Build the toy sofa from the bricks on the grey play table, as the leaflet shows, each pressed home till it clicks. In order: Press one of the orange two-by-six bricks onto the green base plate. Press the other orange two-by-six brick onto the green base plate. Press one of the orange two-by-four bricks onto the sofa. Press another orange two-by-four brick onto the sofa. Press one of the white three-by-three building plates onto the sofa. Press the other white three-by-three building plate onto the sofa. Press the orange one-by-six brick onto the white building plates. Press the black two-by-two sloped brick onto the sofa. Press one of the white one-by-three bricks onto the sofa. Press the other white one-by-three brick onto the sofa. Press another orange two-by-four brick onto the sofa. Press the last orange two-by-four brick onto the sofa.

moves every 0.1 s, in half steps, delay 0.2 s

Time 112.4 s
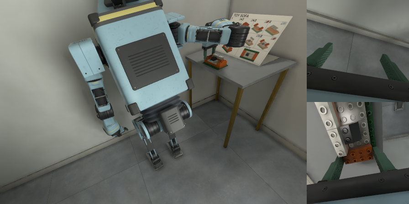C539 R589624514500600501410500457072e596565436 L376756457499584554591479536110e397638409

R500496500
R501480498
R501458498
R505436489
R509420478
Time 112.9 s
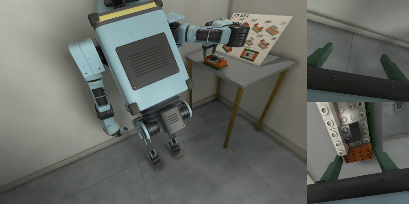C539 R589621513500600501410500457072e596564435 L376756457499584554591479536110e397638409

R516410466
R520406458
R519412454497500501500
R519426456
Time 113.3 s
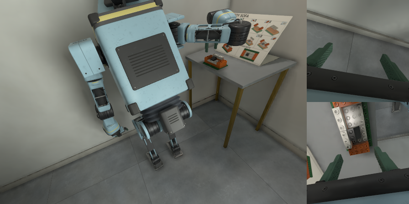C539 R592603508500600501410501457072e594558429 L376756457499584554591479536110e397638409

R517444464
R514462471
R507480483
R502494494
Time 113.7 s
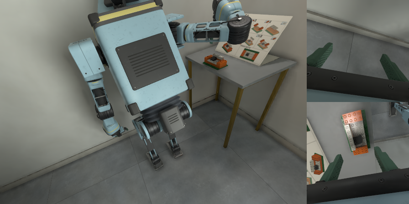C539 R596588500500600500410500457072e591554424 L376756457499584554591479536110e397638409

hold
hold
hold
hold
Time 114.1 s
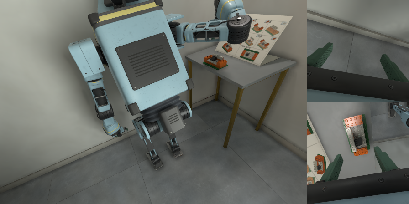C539 R596587499500600500410500457072e591554424 L376756457499584554591479536110e397638409

hold
hold
hold
hold
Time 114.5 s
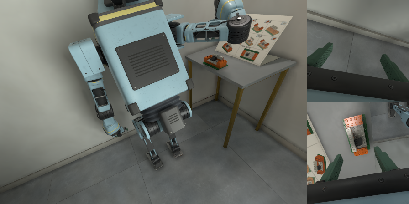C539 R596587499500600500410500457072e591554424 L376756457499584554591479536110e397638409

hold
